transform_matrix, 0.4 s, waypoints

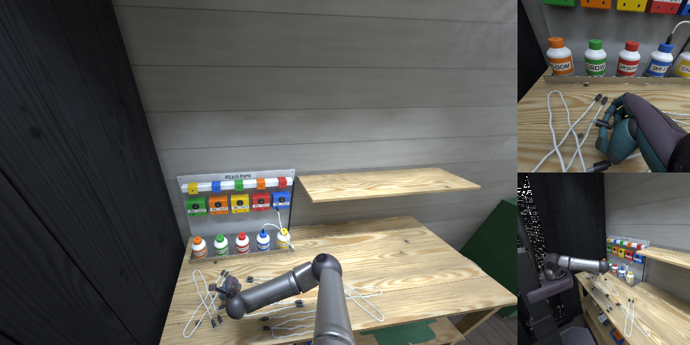R 515 254 41, 19 50 -85, 93 -36 0, 1, tips 18 34 106, 19 57 108, 6 44 64, -9 41 57, -21 41 52. Base. Camera 33 142 928, 87 -11 -47, -13 -99 0
matrix: 0.300 0.935 0.190 0.515 0.792 -0.355 0.497 0.254 0.532 0.001 -0.847 0.041; gripper: 0.001; thumb: 0.018 0.034 0.106; index: 0.019 0.057 0.108; middle: 0.006 0.044 0.064; ring: -0.009 0.041 0.057; little: -0.021 0.041 0.052
base: 0.000 0.000 0.000

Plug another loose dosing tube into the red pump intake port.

matrix: 0.345 0.921 0.181 0.517 0.776 -0.388 0.497 0.238 0.528 -0.032 -0.849 0.097; gripper: 0.000; thumb: 0.020 0.050 0.098; index: 0.022 0.042 0.099; middle: 0.006 0.045 0.062; ring: -0.011 0.043 0.056; little: -0.021 0.041 0.051
